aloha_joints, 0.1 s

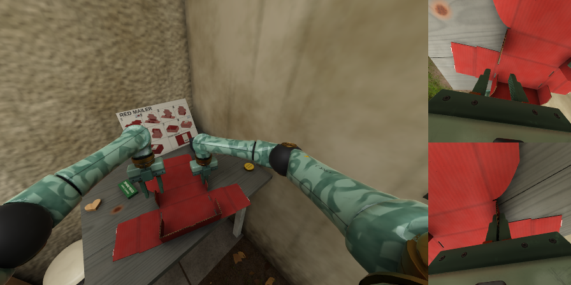R joints 80 27 -82 68 106 -100 74, 586 -195 41, 0 1 -100, -6 -100 -1, 2. L joints 87 -3 -78 42 125 -123 86, 559 14 114, -23 0 -97, -3 -100 1, 40. Torso joints 302. Base. Head -26 34. Camera 161 -39 556, 75 -36 -56, -43 -90 0
[1.525, -0.060, -1.360, 0.732, 2.182, -2.153, 1.501, 0.37, 1.397, 0.475, -1.431, 1.183, 1.852, -1.745, 1.296, 0.02, 0.302, 0.000, 0.000, 0.000, -0.448, 0.588]

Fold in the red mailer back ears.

[1.525, -0.060, -1.360, 0.731, 2.182, -2.153, 1.501, 0.37, 1.374, 0.589, -1.441, 1.448, 1.650, -1.625, 1.415, 0.00, 0.302, 0.000, 0.000, 0.000, -0.448, 0.588]
